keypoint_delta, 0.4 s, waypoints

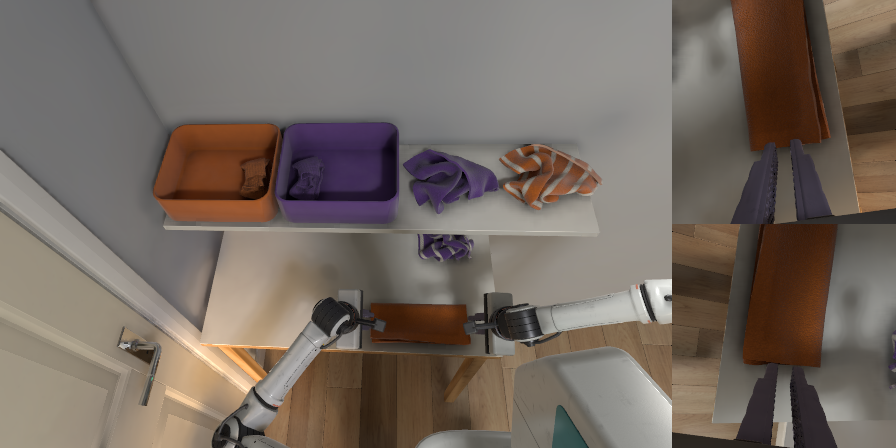R 248 1108 361, -15 94 31, 7 -30 95, 15. L -13 1109 378, 28 92 28, -7 30 -95, 15. Base. Camera 1923, -7 86 51, 100 8 0

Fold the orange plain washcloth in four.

R475507532490502465490512467 L537505525487505465487515467 B500500500
